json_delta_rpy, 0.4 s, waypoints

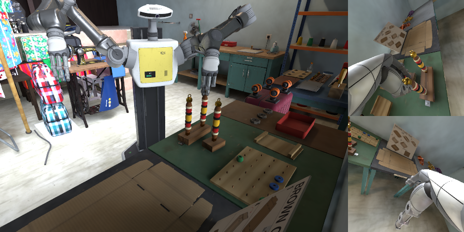R 424 -472 1079, 0 0 -100, 100 0 0, 104, tips 9 -10 133, 25 112 135, 7 113 135, -11 113 131. L 611 85 1006, 0 1 -100, -87 49 0, 17, tips 16 -33 134, 25 -66 136, 7 -67 135, -11 -47 60. Base. Camera 1363 -344 1305, -84 32 -44, 35 94 1

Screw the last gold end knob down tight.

{"right": {"position": {"x": 0.0, "y": -1.1, "z": -0.5}, "rotation": {"roll": 0.0, "pitch": 0.1, "yaw": 0.0}, "thumb": {"thumb_x": 0.0, "thumb_y": 0.1, "thumb_z": 0.0}}, "left": {"position": {"x": 1.0, "y": 0.0, "z": 0.2}, "rotation": {"roll": -0.5, "pitch": 0.1, "yaw": -42.9}, "grip": 0.02, "thumb": {"thumb_x": 1.0, "thumb_y": -10.9, "thumb_z": -3.1}, "index": {"index_x": -1.2, "index_y": 6.8, "index_z": -2.0}, "middle": {"middle_x": 0.0, "middle_y": 3.8, "middle_z": -1.2}, "ring": {"ring_x": 0.0, "ring_y": -0.1, "ring_z": 0.0}}}
